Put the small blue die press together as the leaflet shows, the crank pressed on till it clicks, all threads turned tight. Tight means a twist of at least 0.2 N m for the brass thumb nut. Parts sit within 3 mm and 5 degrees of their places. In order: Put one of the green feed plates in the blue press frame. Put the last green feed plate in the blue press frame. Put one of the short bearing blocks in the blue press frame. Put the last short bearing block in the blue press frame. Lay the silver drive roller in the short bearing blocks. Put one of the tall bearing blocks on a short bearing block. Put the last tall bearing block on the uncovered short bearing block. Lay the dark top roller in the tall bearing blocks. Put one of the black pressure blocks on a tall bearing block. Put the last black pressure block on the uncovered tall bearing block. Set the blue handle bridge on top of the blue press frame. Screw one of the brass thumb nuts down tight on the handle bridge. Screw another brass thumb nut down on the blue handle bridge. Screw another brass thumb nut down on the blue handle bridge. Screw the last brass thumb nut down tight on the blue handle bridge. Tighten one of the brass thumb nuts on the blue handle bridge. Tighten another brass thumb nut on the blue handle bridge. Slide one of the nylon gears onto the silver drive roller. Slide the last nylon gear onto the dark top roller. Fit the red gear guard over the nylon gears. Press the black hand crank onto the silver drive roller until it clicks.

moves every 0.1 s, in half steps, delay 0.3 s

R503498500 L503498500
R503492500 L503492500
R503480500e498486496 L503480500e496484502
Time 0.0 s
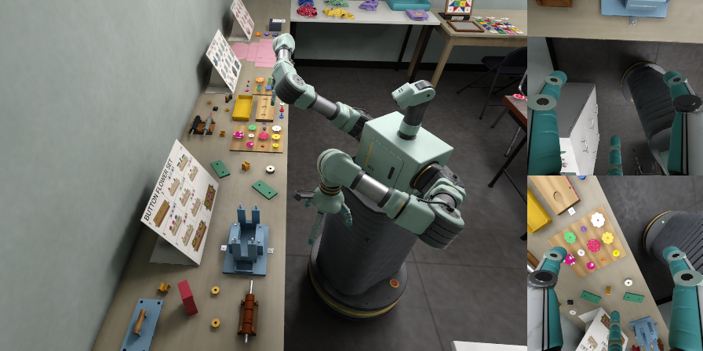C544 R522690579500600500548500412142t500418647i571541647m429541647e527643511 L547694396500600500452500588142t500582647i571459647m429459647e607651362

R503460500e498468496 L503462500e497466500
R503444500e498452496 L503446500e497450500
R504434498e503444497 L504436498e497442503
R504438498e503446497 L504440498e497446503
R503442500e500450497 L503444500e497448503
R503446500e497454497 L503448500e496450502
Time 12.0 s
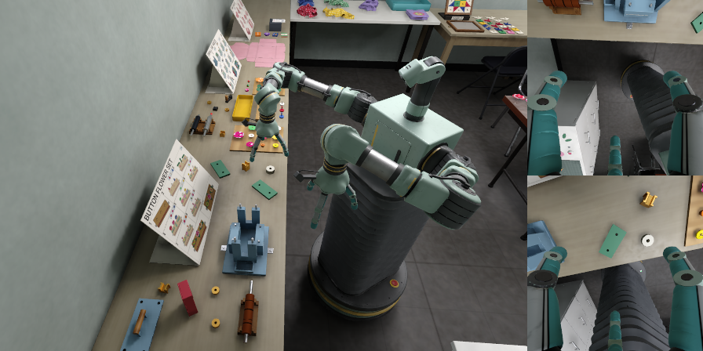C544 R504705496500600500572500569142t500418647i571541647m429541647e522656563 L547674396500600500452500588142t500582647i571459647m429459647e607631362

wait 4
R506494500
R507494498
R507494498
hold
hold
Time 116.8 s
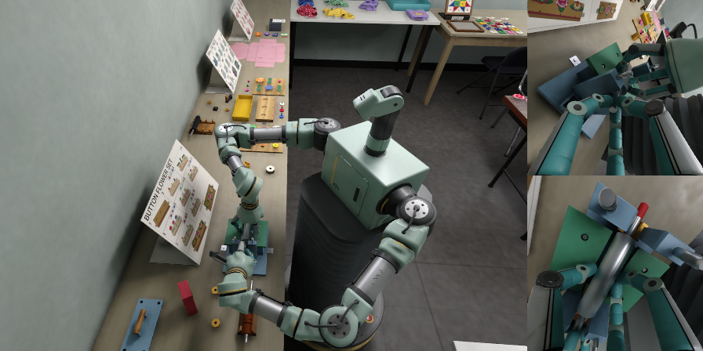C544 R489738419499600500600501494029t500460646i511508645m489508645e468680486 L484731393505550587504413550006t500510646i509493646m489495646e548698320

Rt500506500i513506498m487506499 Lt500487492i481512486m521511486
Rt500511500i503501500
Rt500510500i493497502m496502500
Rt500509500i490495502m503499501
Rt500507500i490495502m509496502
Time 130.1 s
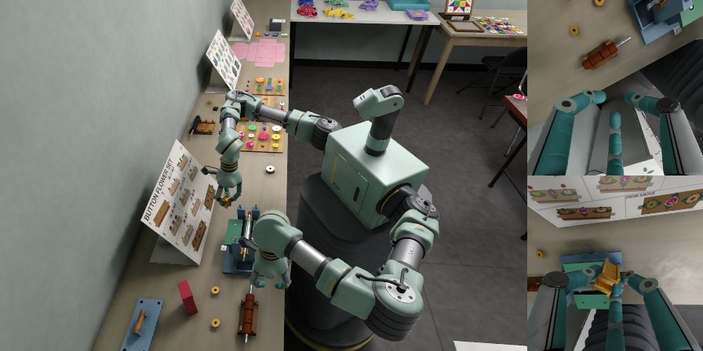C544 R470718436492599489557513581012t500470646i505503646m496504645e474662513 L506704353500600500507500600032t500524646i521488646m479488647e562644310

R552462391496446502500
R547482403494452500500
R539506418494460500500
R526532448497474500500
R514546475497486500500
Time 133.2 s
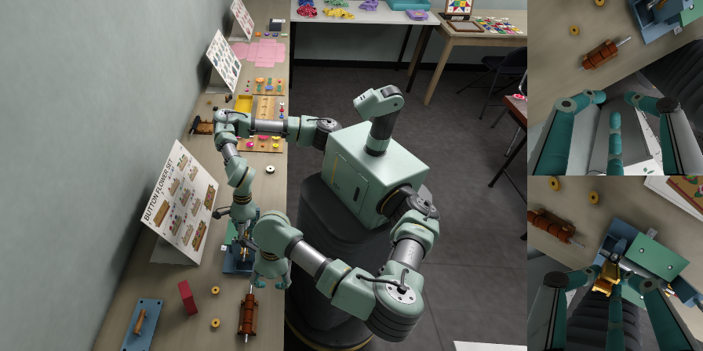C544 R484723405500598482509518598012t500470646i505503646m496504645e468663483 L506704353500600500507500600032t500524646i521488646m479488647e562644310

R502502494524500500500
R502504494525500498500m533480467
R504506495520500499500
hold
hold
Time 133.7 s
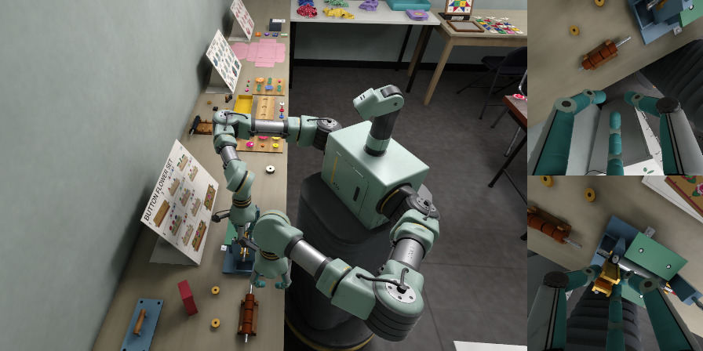C544 R484723404500600493509507599012t500470646i505503646m496504645e469660475 L506704353500600500507500600032t500524646i521488646m479488647e562644310

hold
hold
hold
R502516501
R502536501
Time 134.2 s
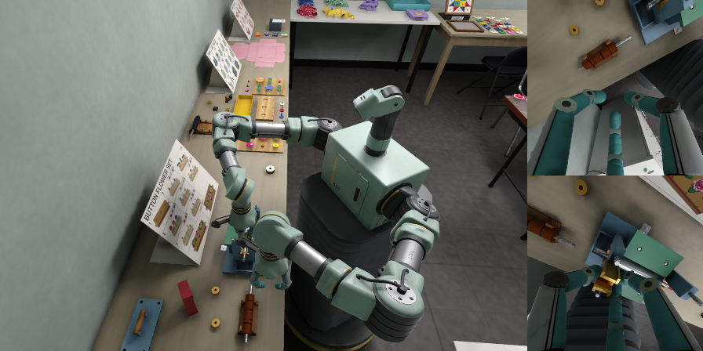C544 R484724403501600499509500600012t500470646i505503646m496504645e469659472 L506705353500600500507500600032t500524646i521488646m479488647e562644310

R502552501
R500552503
R500540503
R500526503
hold
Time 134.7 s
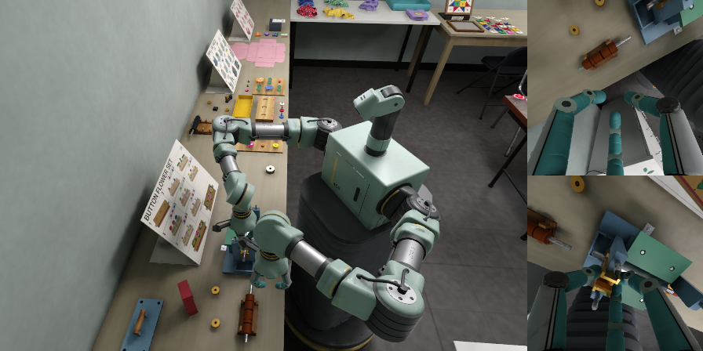C544 R484732403501600499509501600012t500470645i505503646m496504645e468665472 L506704353500600500507500600032t500524646i521488646m479488647e562644310

R500502500
hold
hold
hold
R500498503t500516494i481489486m519488486
Rt500499500i499500500m501500500
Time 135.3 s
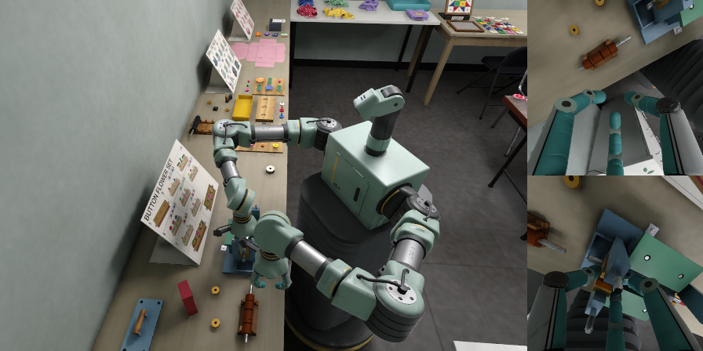C544 R484736403501600499509501600012t500470646i505504646m495504645e468667472 L506704353500600500507500600032t500524646i521488646m479488647e562644310

R500496503t500499500i501501500m499501500
Rt500498500i502501500m498501500
Rt500498500i503501499m497501499
Rt500492500i510505500m490505500
Rt500481500i524513500m474514500
Rt500484501i524514501m474514501
Rt500492500i518510500m481510500
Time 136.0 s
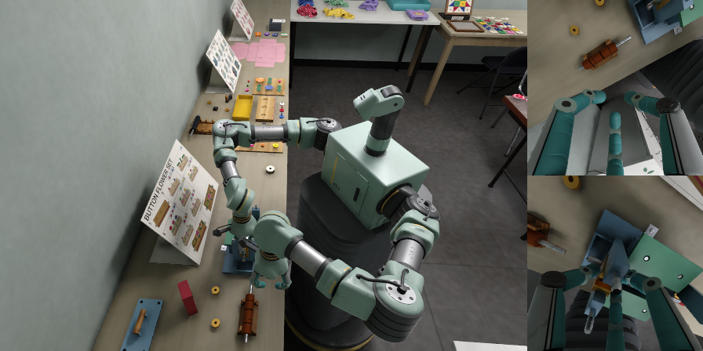C544 R484736404501600499509501600022t500465646i510506646m491506646e468667472 L506704353500600500507500600032t500524646i521488646m479488647e562644310

Rt500502500
Rt500506500
Rt500507500m499500500
Rt500507500
Rt500506500
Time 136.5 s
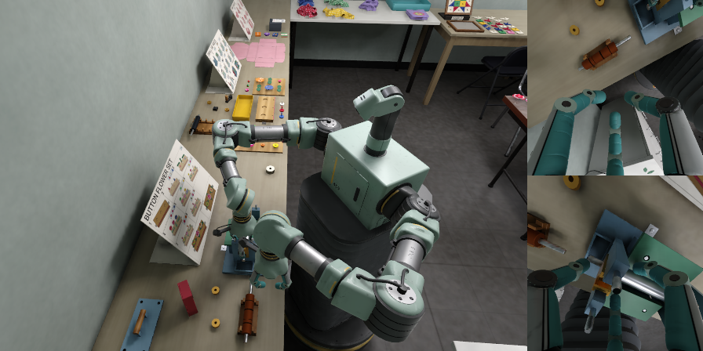C544 R484736404501600499509501600066t500453646i533519646m466519646e468667472 L506704353500600500507500600032t500524646i521488646m479488647e562644310

hold
hold
R502486501
R502470501
R503452500
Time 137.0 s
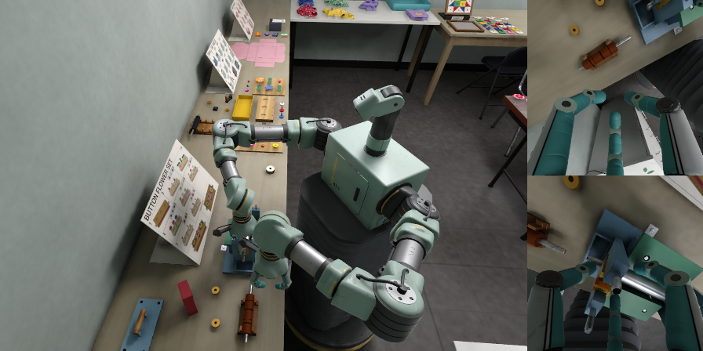C544 R484736404501600499509501600062t500461646i533519646m466519646e468667472 L506704353500600500507500600032t500524646i521488646m479488647e562644310

R503442500
R502430501
R502414501
R502402501
R502398501
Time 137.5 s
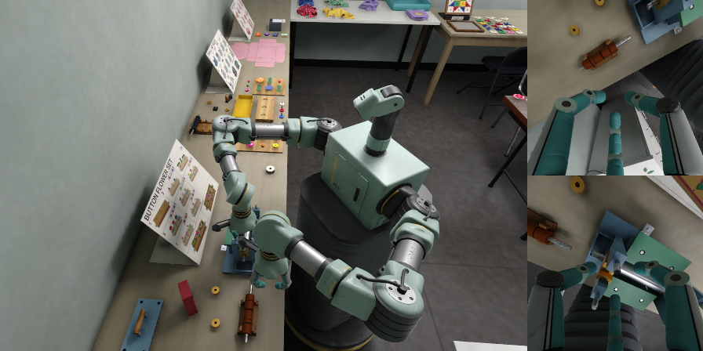C544 R484726403501600499509501600062t500461646i534519646m466519646e469661472 L506704353500600500507500600032t500524646i521488646m479488647e562644310

R502410501
R503432503
R503458503
R502480501
hold
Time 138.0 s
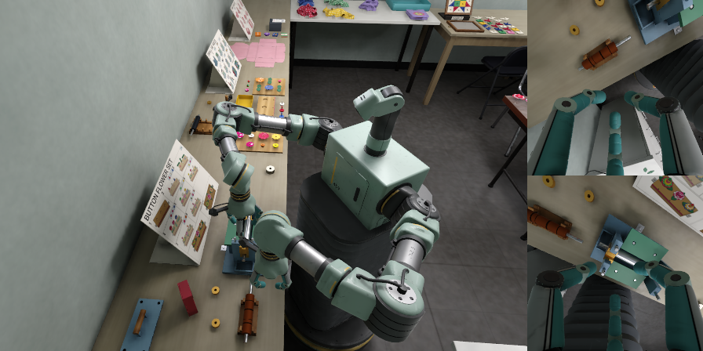C544 R484708403501600499509501600062t500461646i534519646m466519646e471650473 L506704353500600500507500600032t500524646i521488646m479488647e562644310

hold
hold
B498498502
B493493508
B486486517
R506496508500500500500 B479478526
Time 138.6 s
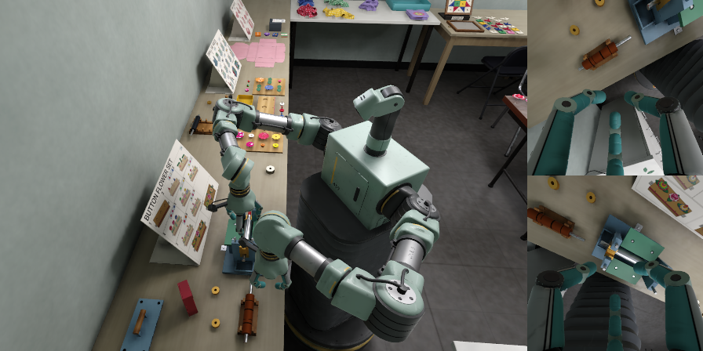C544 R484704403501600499509501600062t500461646i534519646m466519646e472646473 L506704353500600500507500600032t500524646i521488646m479488647e562644310

B472470534
B466463542
B461458548
B458454552
B455450555
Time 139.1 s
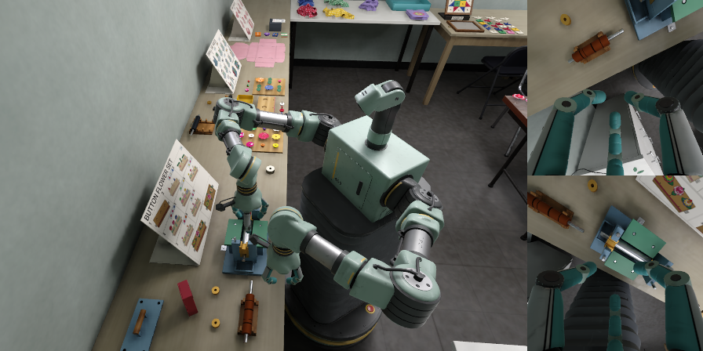C544 R492704408501600500501500600062t500461646i534519646m466519646e473646478 L518704360500600500498500600032t500524646i521488646m479488647e580644325

B454449557
B454449558
B455450556
B457452553
B461457549
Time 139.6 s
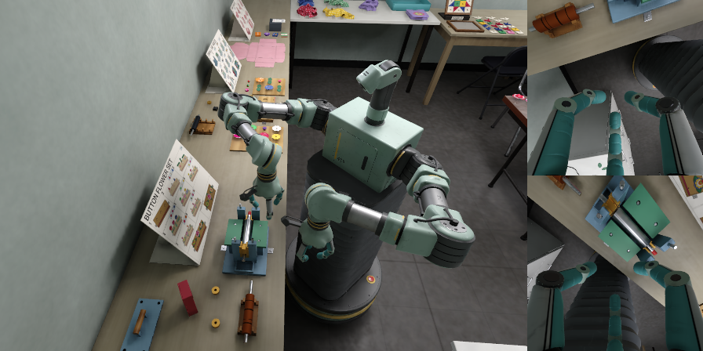C544 R507704423501600500481500598062t500461646i534519646m466519646e475646487 L542704380500600500478500598032t500524646i521488646m479488647e611644359

B465462544
B470468537
B477475529
R501498498 B484483520
L503500497500500500500 B491491511
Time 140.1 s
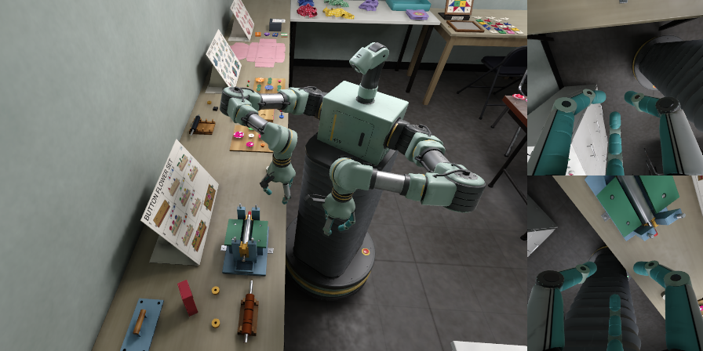C544 R517704438501600500463501593062t500461646i534519646m466519646e475646494 L560704403500600500461500592032t500524646i521488646m479488647e630644392

hold
hold
hold
hold
hold
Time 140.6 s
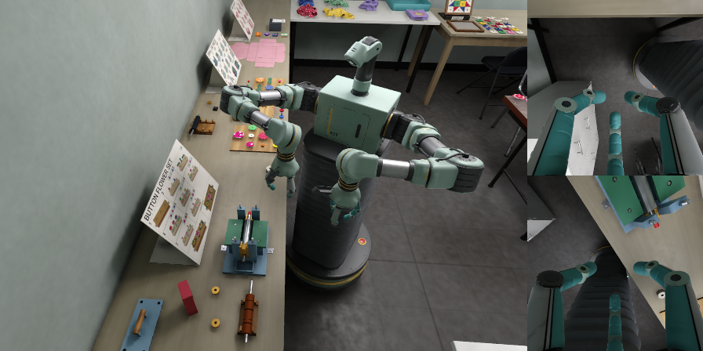C544 R520705442501600500459501591062t500461646i534519646m466519646e475646496 L564704409500600500456500590032t500524646i521488646m479488647e634644399

hold
hold
hold
hold
R495480509t500499500i501501500m499501500
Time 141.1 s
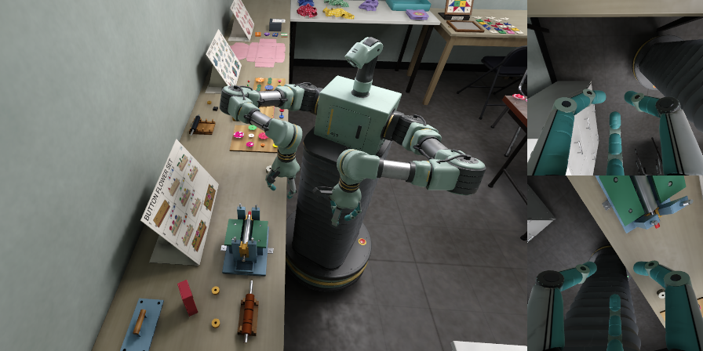C544 R520704442501600500459500591062t500461646i534519646m466519646e475646496 L564704409500600500456500590032t500524646i521488646m479488647e634644399

R482468521499504502500
R454478544498508506500 L502496504
R430504566496512507500
R411524582498516509500
R404528586496516510500
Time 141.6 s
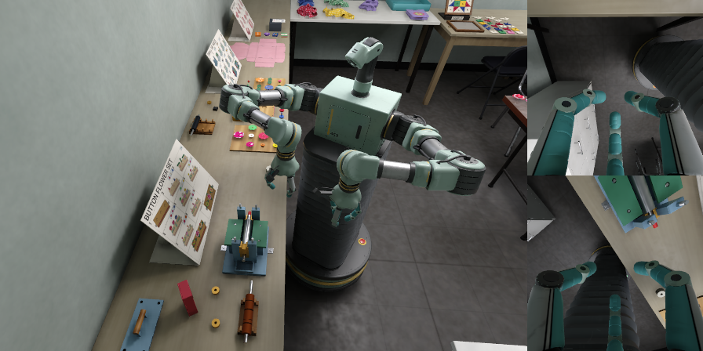C544 R518701444501600500460500592063t500461646i534520646m465520646e473644500 L564705409500600500456500590032t500524646i521488646m479488647e634644399

R403530588496516510500
R404530586496516510500
R406530588499516510500
R405530585499516510500
R405530585499518510500
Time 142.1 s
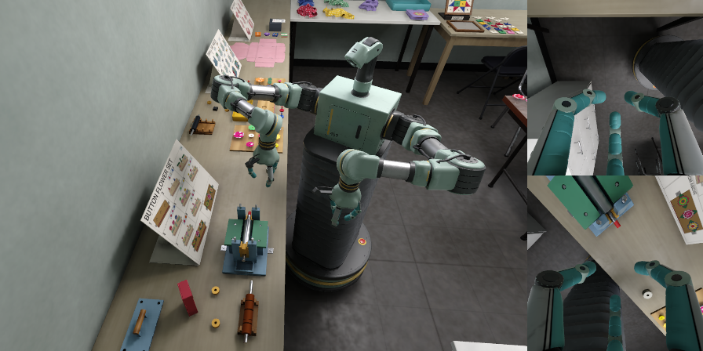C544 R498707461494600497470501596064t500460646i534520646m465520646e461648524 L564704409500600500456500590032t500524646i521488646m479488647e634644399

R404530586498518511500
R406530588498516511500
R406530588500516513500
R407530586501516511500
R405530585501516511500
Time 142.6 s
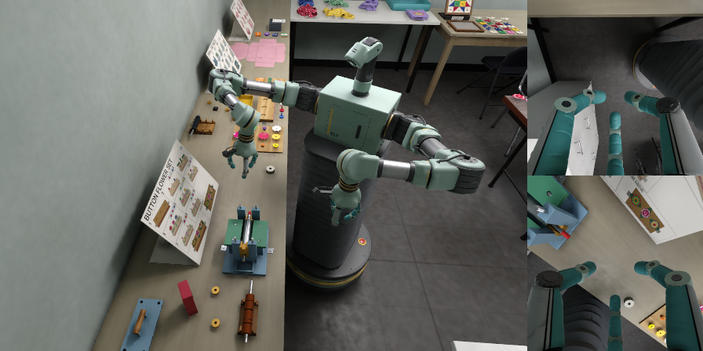C544 R475714480486599497483501599064t500460646i534520646m465520646e457655550 L564704409500600500456500590032t500524646i521488646m479488647e634644399

R405530585501516511500
R405528585500516513500
R405528585500518513500
R407528583501518511500
R407530583501518511500
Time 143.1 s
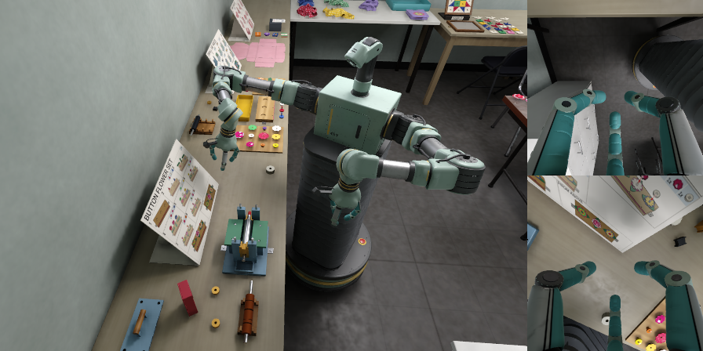C544 R453722499478598499496500600064t500460646i534520646m465520646e459664572 L564704409500600500456500590032t500524646i521488646m479488647e634644399

R405530585501516511500
R405530585501516511500
R405528585502516513500
R405528585502516513500
R405528585502516513500
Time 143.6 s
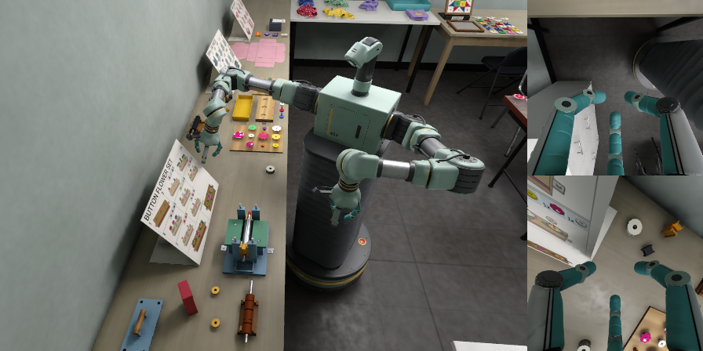C544 R431729518470595502509500600064t500460646i534520646m465520646e465671586 L564704409500600500456500590032t500524646i521488646m479488647e634644399

R405530585504516511500
R408530582504516511500
R415532577502516510500
R428536568502514510500
R454536544
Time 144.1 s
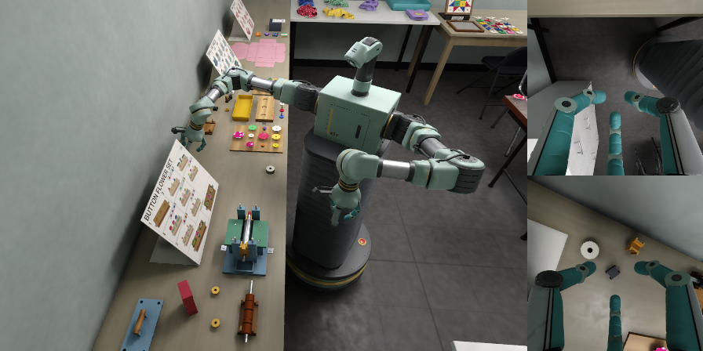C544 R409736537463593508521500598064t500460646i534520646m465520646e468674592 L564704409500600500456500590032t500524646i521488646m479488647e634644399

R480532520
R496520505
hold
hold
hold
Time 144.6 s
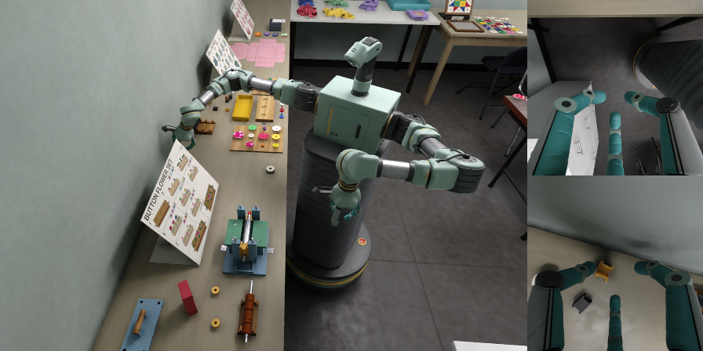C544 R396745548460591512528499596064t500460646i534520646m465520646e467674591 L564704409500600500456500590032t500524646i521488646m479488647e634644399

hold
hold
R506494500
hold
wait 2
Rt500498500i492495500m509495500
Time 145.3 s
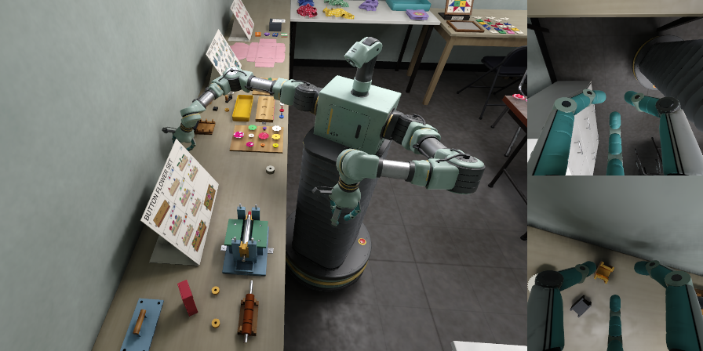C544 R397745547460591512528500596064t500460646i534520646m465520646e467674591 L564704409500600500456500590032t500524646i521488646m479488647e634644399

Ri491494502m509495502
Ri491494502m509495502
Ri490494501m510494501
Ri488493499m512493499
hold
hold
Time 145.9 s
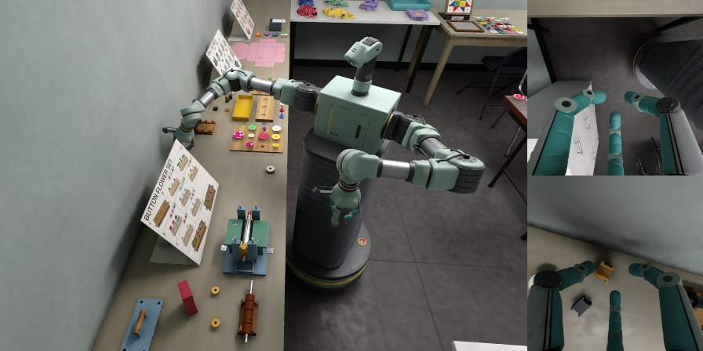C544 R397745547460591512528500596050t500459646i525514648m475515648e467674591 L564704409500600500456500590032t500524646i521488646m479488647e634644399

Rm503498499
hold
hold
R503516500499498502500
R500536500499496502500
R500548500
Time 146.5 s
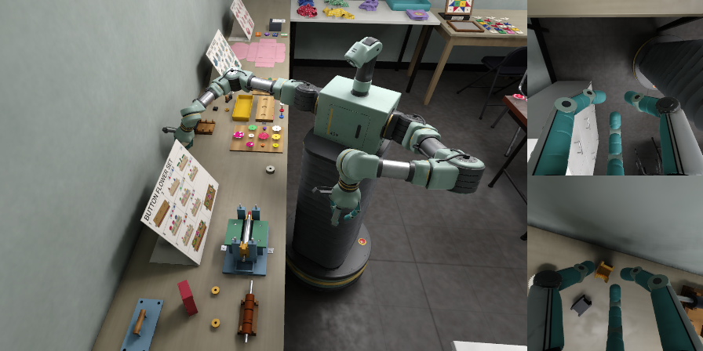C544 R397745547460591512528500596035t500459646i515508647m485509647e467674591 L564704409500600500456500590032t500524646i521488646m479488647e634644399

R500546500
R503536500
R504524501
R504510501
hold
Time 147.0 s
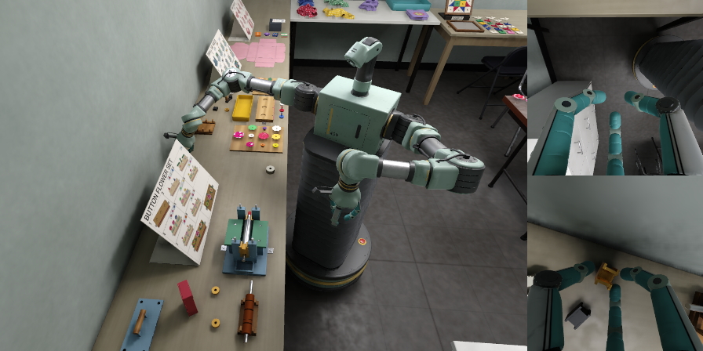C544 R396755547459591511527500596035t500459646i515508647m485509646e466675588 L564704409500600500456500590032t500524646i521488646m479488647e634644399

hold
Rt500504500i495498500m503498500
Rt500505500i495497500m504498500
Ri495497499m504498500
Rt500505500i494497499m504498500
Rt500505500i495497500m504497500
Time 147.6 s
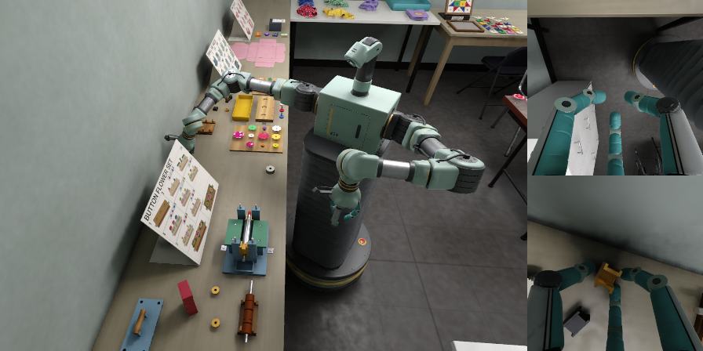C544 R396756547459591511527500596030t500461647i513507647m487508647e466675588 L564704409500600500456500590032t500524646i521488646m479488647e634644399

Rt500505500m504497500
Rt500505500i495497500m505497500
Rt500500501m503498500
Rt500504499i494496496m505497497
Rt500509497i490493492m510494493
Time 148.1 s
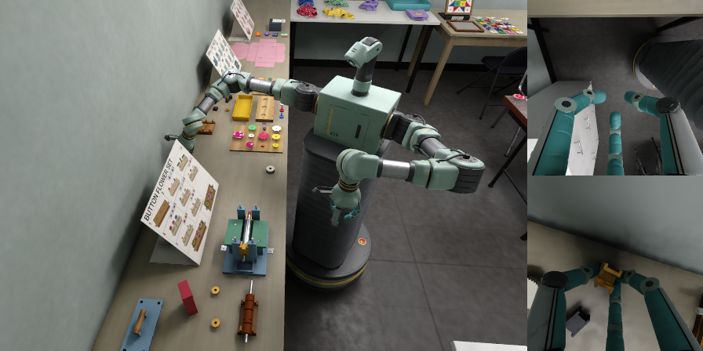C544 R396756547459591511527500596018t500467647i507505648m492505647e466675588 L564704409500600500456500590032t500524646i521488646m479488647e634644399

Rt500513495i486491489m513492490
Rt500511496
Rt500512496i486491491m513492492
hold
Rm513493492
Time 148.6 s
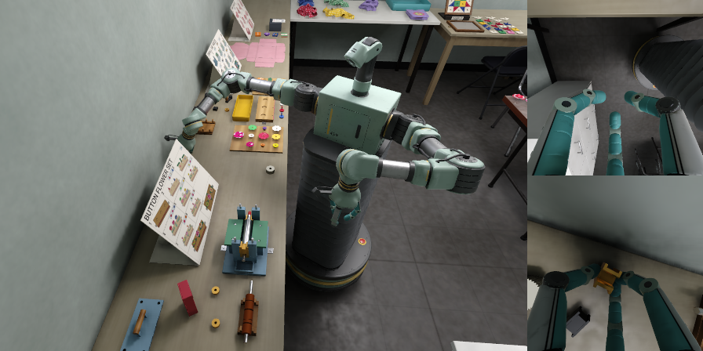C544 R396757547459591511527500596014t500468646i505504646m493504646e466675588 L564704409500600500456500590032t500524646i521488646m479488647e634644399

hold
R503492500t500515495i483489488m517491489
R507474498t500525490i473483476m527485477
R515454492t500532484i466480465m534481467
R542448473499498502500t500532484
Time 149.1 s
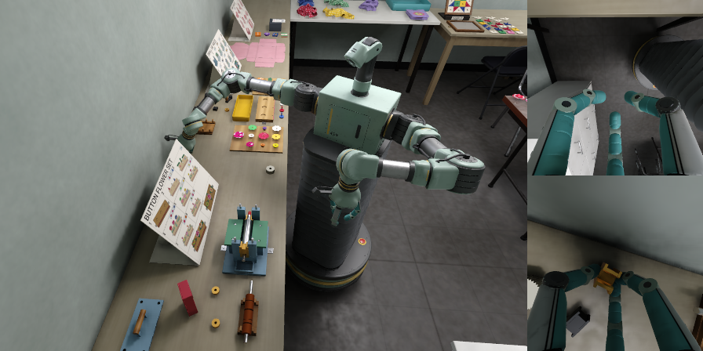C544 R396756547459591511527500596014t500468646i505504646m493504646e466675588 L564704409500600500456500590032t500524646i521488646m479488647e634644399

R572454454497498500500i466479465m534481467
R595464436497496500500
R603470430497496500500
R607474428497496500500
R605476427497496500500
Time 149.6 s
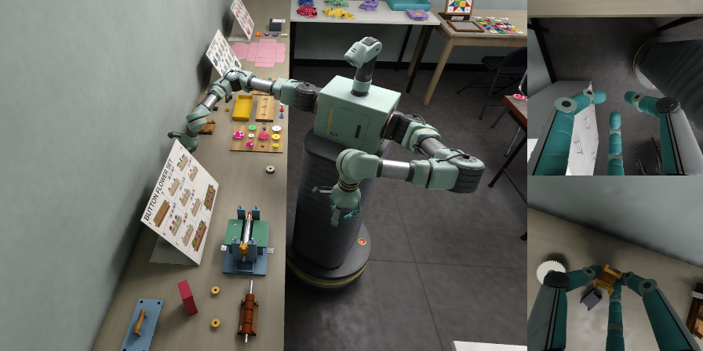C544 R404749542459591510526501597012t500470646i504504646m494504646e467675591 L564704409500600500456500590032t500524646i521488646m479488647e634644399

R605474427496496502500
R606476430
R606474430497496500500
R606474430496496499500e471486438 Le496504499
R605474427496496499500
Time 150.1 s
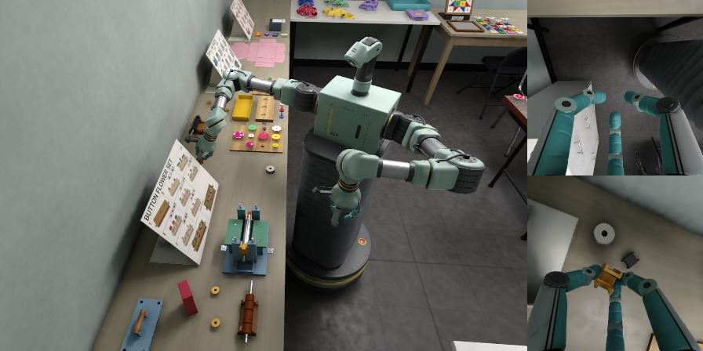C544 R430743524457590506522504597012t500470646i504504646m494504646e466674588 L564704409500600500456500590032t500524646i521488646m479488647e634644399

R605474427497496500500
R602474425497496500500
R598472421497496500500
R592470415494496500500
R588470410494496500500e480470367
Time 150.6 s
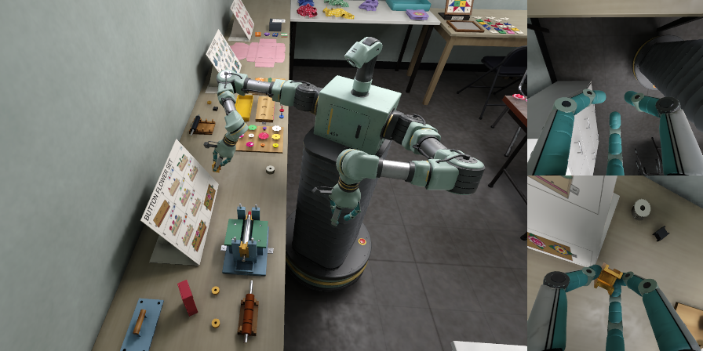C544 R453738508457590503519506598012t500470646i504504646m494504646e459671572 L564704409500600500456500590032t500524646i521488646m479488647e634644399

R581468406494494500500e491470360
R575464401e500472357
R568462397494494500500e507478369
R560464394494494500500
R550462390494492500500
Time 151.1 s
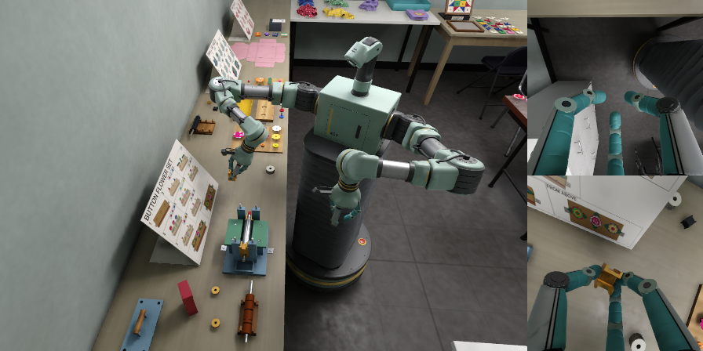C544 R470733489456590498516510598012t500470646i504504646m494504646e456666549 L564704409500600500456500590032t500524646i521488646m479488647e634644399

R544460388494494500500
R538458385494494500500
R536458385492494501500
R532460393492492501500
R529466406
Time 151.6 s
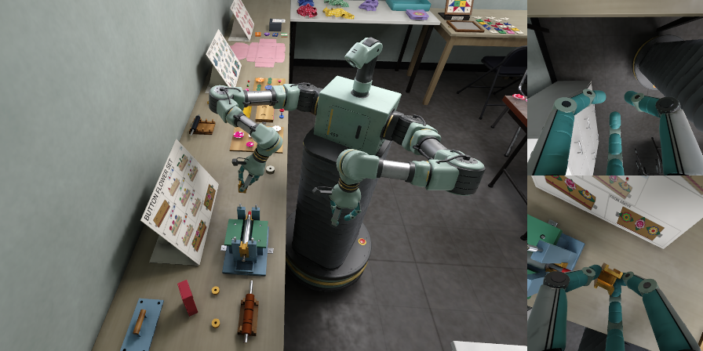C544 R482724462456590493511513598012t500470646i504504646m494504646e461660517 L564704409500600500456500590032t500524646i521488646m479488647e634644399

R519484435496496502500
R511502462497496500500
hold
R501504498
hold
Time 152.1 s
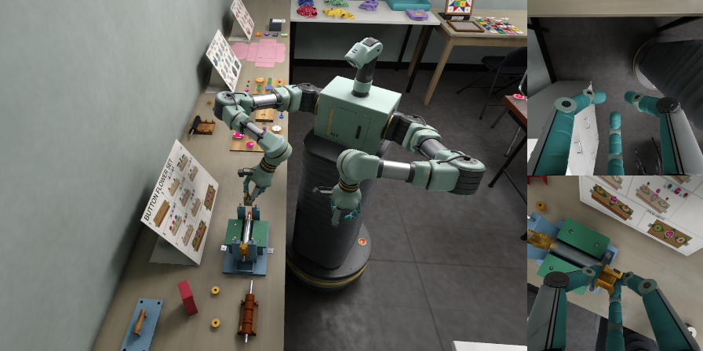C544 R488720443456589488507517598012t500470646i504504646m494504646e468657503 L564704409500600500456500590032t500524646i521488646m479488647e634644399

hold
hold
hold
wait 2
R502498504
hold
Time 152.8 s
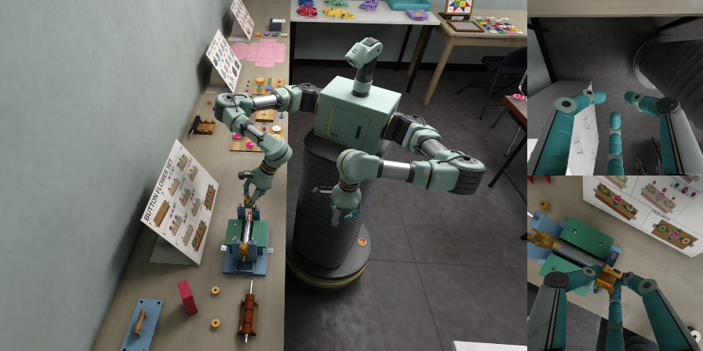C544 R488721442457589487506517598012t500470646i504504646m494504646e468658503 L564704409500600500456500590032t500524646i521488646m479488647e634644399

hold
R500496503
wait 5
R500498500500498500500
R498500499500496500500
R499502502
R500504503
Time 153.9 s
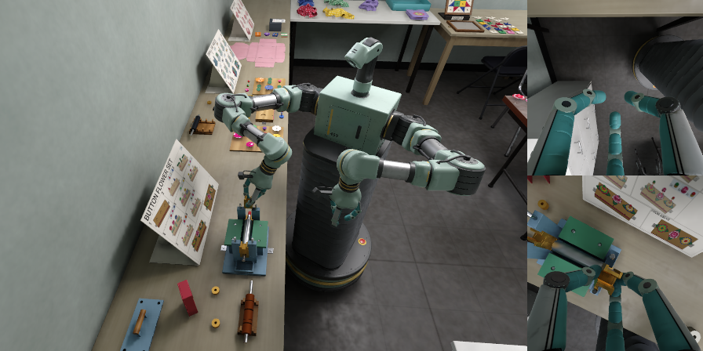C544 R487721443457589487506517598012t500470646i504504646m494504646e467658503 L564704409500600500456500590032t500524646i521488646m479488647e634644399

R502506501
R502506501
R501502498
R501500496
R501500496502498501500
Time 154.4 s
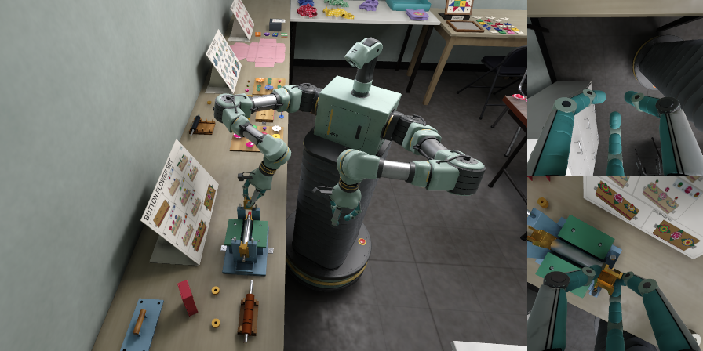C544 R487723442457589486505517598012t500470646i504504646m494504646e467659503 L564704409500600500456500590032t500524646i521488646m479488647e634644399

R503500497506498500500
R501500496516500500500
R501502493523500498500
R502502494525500498500
R503502497520500499500
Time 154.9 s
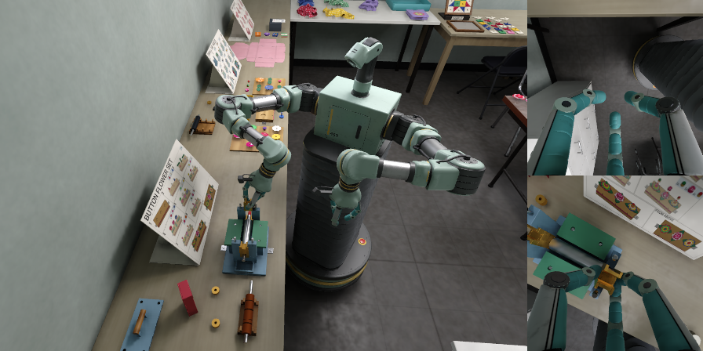C544 R487724442457590488504515599012t500470646i504504646m494504646e468660502 L564704409500600500456500590032t500524646i521488646m479488647e634644399

hold
R502498501
hold
hold
R500516503
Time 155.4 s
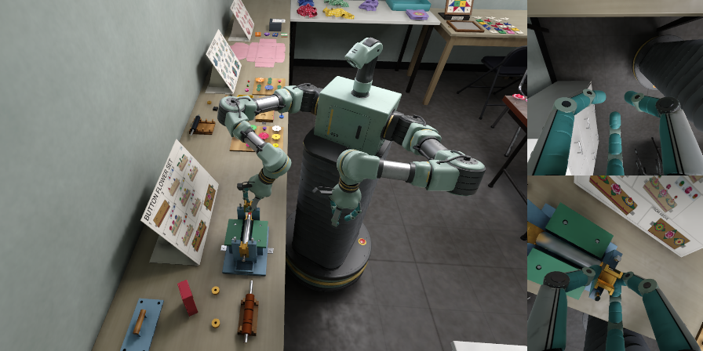C544 R487725441458591502504500600012t500470646i504504646m494504646e471658496 L564704409500600500456500590032t500524646i521488646m479488647e634644399

R502536501
R500552503
R502552501
R502540501
R502526501
hold
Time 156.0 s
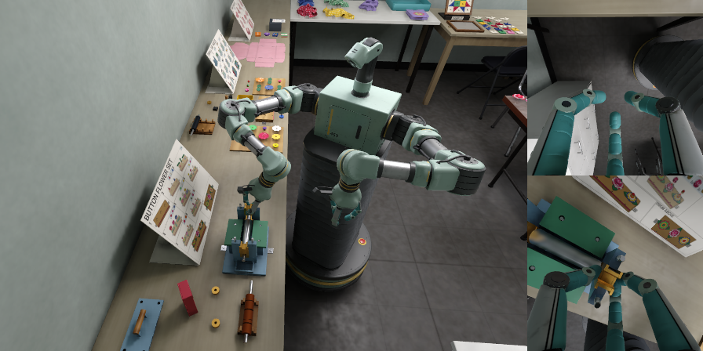C544 R487731441458591502504500600012t500470646i504504646m494504646e471663495 L564704409500600500456500590032t500524646i521488646m479488647e634644399

R502502501
hold
hold
Rt500516494i481488485m519489486
Rt500499500i499500500m501500500
Rt500499500i501501500m499501500
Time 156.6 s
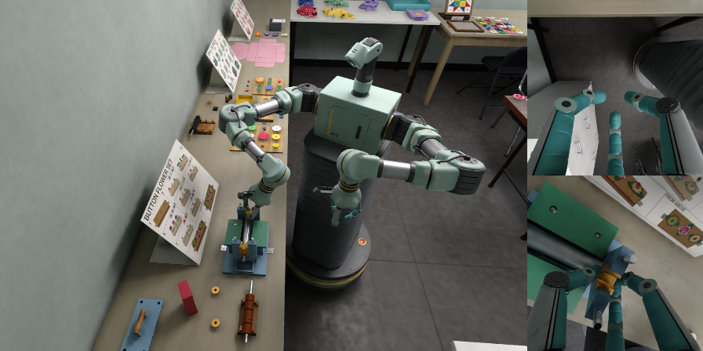C544 R487736441458591502504500600012t500470646i504504646m494504646e471666495 L564704409500600500456500590032t500524646i521488646m479488647e634644399

Rt500498500i502501500m498501500
Rt500497500i503501499m497501499
Rt500492500i510504499m490505499
Rt500483500i528514499m474514500
Ri531516499m474514500
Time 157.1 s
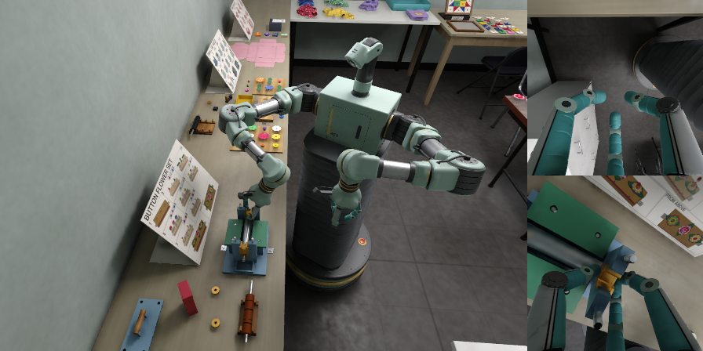C544 R487736441458591502504500600018t500468646i506506647m492506646e471666495 L564704409500600500456500590032t500524646i521488646m479488647e634644399

Rt500493500i521511500m482510500
Rt500501500i508504500m493504500
Rt500505501
Rt500506501i499499501
Rt500507500
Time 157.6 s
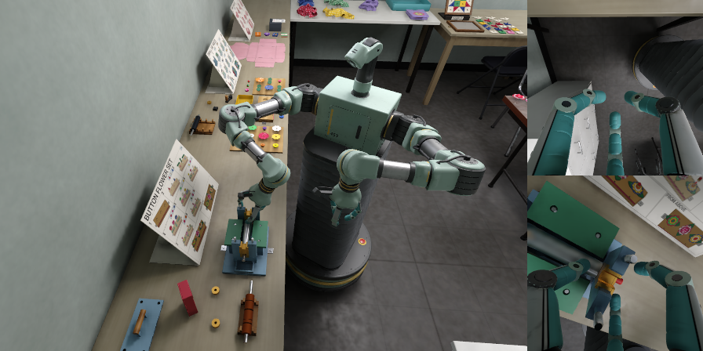C544 R487736441458591502504500600068t500453646i535520646m466520646e471666495 L564704409500600500456500590032t500524646i521488646m479488647e634644399

R500496503t500505500
hold
hold
R502486501
R502464501
